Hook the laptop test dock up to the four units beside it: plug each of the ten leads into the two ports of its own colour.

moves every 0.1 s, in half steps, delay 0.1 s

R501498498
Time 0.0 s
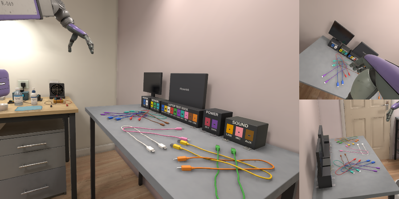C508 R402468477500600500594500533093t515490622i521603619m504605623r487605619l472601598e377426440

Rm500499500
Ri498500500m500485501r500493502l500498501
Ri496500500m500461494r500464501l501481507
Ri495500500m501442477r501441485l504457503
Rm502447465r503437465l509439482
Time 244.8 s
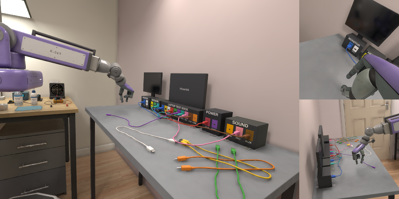C508 R460541508486598513571501571005t516530622i516565623m507536587r491531578l482532570e427486470

R483508466497454498500
R483508466497454498500
R485510464497454498500
R483512466498456496500
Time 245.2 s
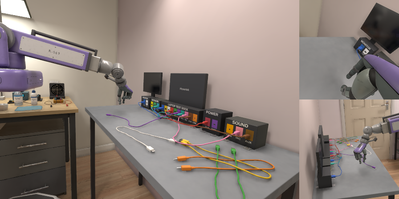C508 R456542501485599506545502589005t516530622i516565623m507536587r491531578l482532570e431487464

R485512464498456496500
R483512466498456496500
R485514464498454496500
R483514466499456497500
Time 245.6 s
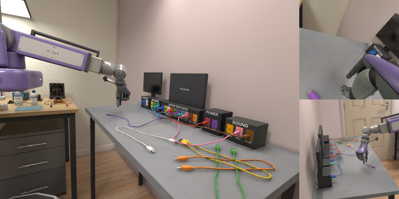C508 R453545494487599500516502599005t516530622i516565623m507536587r491531578l482532570e435489459

R484512469499460497500
R486508473499464497500
R490506478499470497500
R493506484500480500500
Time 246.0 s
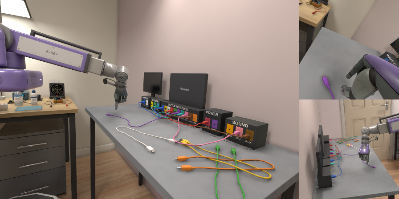C508 R450548489490599497488502599005t516530622i516565623m507536587r491531578l482532570e439491456

R495502490500490500500
hold
hold
hold
R488508497499498502500t499499499i499501500
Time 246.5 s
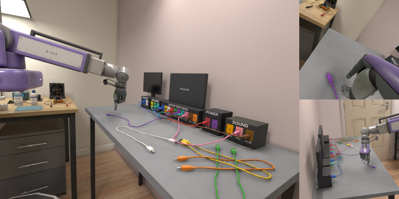C508 R450548487491599496482502598005t516530622i516565623m507536587r491531578l482532570e440492456

R475518494t499497499i499503500
R465528492
R463532491
R471530494i500501500
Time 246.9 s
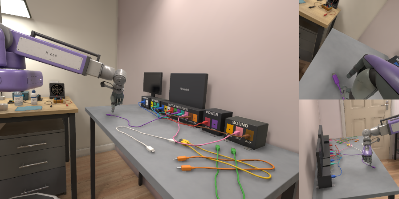C508 R444553486490599496481502598009t515528621i515567623m507536587r491531578l482532570e436495455

R479528496
R488524497
R492518497500498500500
hold
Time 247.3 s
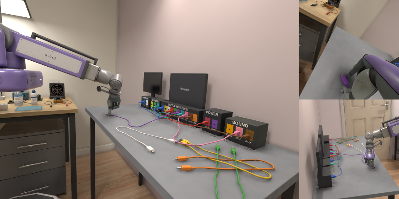C508 R441558485490599496481502598009t515528621i515567623m507536587r491531578l482532570e432500454

R498506499i500497500
Rt501503501i501494499
hold
hold
R500506500500500500500t501504500i500501500
